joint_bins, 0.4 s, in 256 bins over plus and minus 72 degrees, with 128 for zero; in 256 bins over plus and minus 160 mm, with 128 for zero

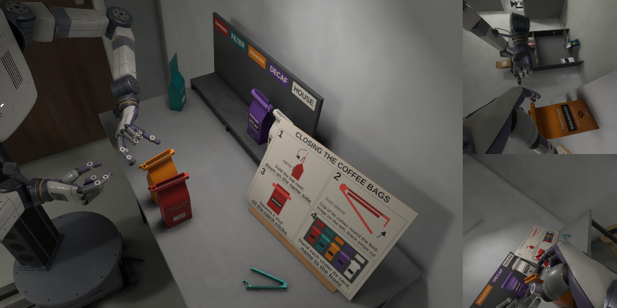R joints 52 58 -122 137 110 92 23, 385 -144 210, 69 72 9, 72 -69 -1, 22, tips 15 21 124, 15 73 126, 6 43 74, -10 40 66, -21 39 60. L joints 63 49 -95 121 37 -10 -36, 457 -6 151, 71 -45 -54, 45 88 -14, 96, tips 15 12 123, 24 -106 124, 6 -106 125, -10 -40 66, -22 -40 60. Torso joints 715. Base. Camera 745 -743 891, -2 71 -71, 100 4 1

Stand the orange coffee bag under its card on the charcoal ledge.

128 128 128 128 128 128 127 60 128 128 128 128 128 128 128 128 128 128 128 128 128 128 128 153 120 91 113 122 163 118 255 128 128 128 128 128 128 128 128 128 128 128 128 128 128 128 128 128 128 128
